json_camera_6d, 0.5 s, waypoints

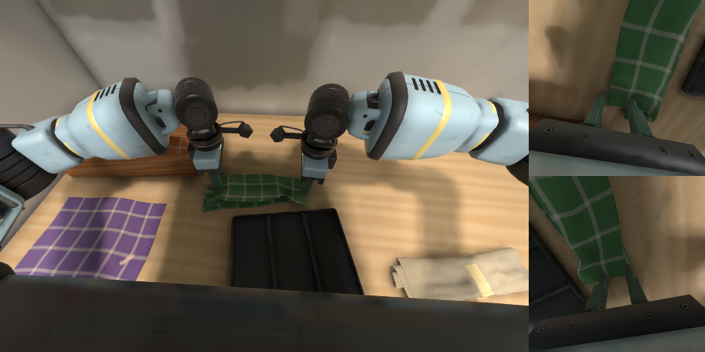R 107 14 486, 0 58 81, 14 -81 58, 31. L -121 3 496, 1 64 77, 6 77 -64, 37. Base. Head 3 55. Camera 429, 0 -57 -82
{"right": {"position": [0.107, 0.014, 0.486], "rotation": [-0.990, -0.113, 0.083, 0.140, -0.806, 0.575], "gripper": 0.031}, "left": {"position": [-0.121, 0.003, 0.496], "rotation": [0.998, -0.052, 0.032, 0.061, 0.770, -0.636], "gripper": 0.037}, "base": [0.000, 0.000, 0.000], "head": [0.053, 0.960]}

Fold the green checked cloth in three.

{"right": {"position": [0.107, 0.018, 0.491], "rotation": [-0.990, -0.115, 0.080, 0.140, -0.812, 0.566], "gripper": 0.031}, "left": {"position": [-0.121, 0.007, 0.501], "rotation": [0.998, -0.049, 0.034, 0.060, 0.775, -0.629], "gripper": 0.037}, "base": [0.000, 0.000, 0.000], "head": [0.054, 0.959]}
